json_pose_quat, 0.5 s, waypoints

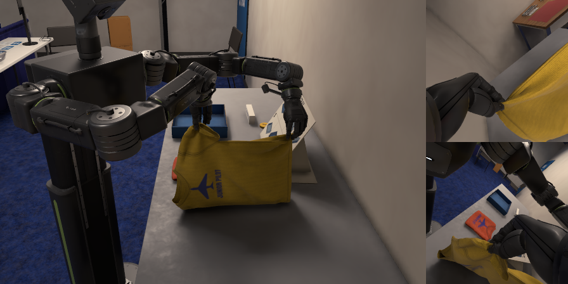R 313 154 335, 0 -1 -100, -59 80 -1, 0, tips 13 32 105, 18 43 106, 4 41 105, -11 38 102, -23 40 92. L 533 354 281, 0 0 -100, -68 73 0, 0, tips 11 -34 104, 18 -40 105, 3 -41 106, -10 -38 102, -24 -40 92. Base. Camera 939 -651 808, -51 73 -46, 82 58 1
{"right": {"position": [0.313, 0.154, 0.335], "rotation": [0.000, -0.313, 0.950, -0.004], "gripper": 0.000, "thumb": [0.013, 0.032, 0.105], "index": [0.018, 0.043, 0.106], "middle": [0.004, 0.041, 0.105], "ring": [-0.011, 0.038, 0.102], "little": [-0.023, 0.040, 0.092]}, "left": {"position": [0.533, 0.354, 0.281], "rotation": [0.001, -0.366, 0.930, 0.000], "gripper": 0.000, "thumb": [0.011, -0.034, 0.104], "index": [0.018, -0.040, 0.105], "middle": [0.003, -0.041, 0.106], "ring": [-0.010, -0.038, 0.102], "little": [-0.024, -0.040, 0.092]}, "base": [0.000, 0.000, 0.000]}

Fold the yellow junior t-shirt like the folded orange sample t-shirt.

{"right": {"position": [0.278, 0.203, 0.394], "rotation": [0.001, -0.313, 0.950, -0.002], "thumb": [0.019, 0.071, 0.080], "index": [0.015, 0.020, 0.094], "middle": [0.004, 0.031, 0.099], "ring": [-0.011, 0.039, 0.102]}, "left": {"position": [0.504, 0.392, 0.329], "rotation": [0.000, -0.366, 0.930, 0.000], "gripper": 0.001, "thumb": [0.018, -0.070, 0.081], "index": [0.015, -0.019, 0.093], "middle": [0.005, -0.029, 0.098]}}
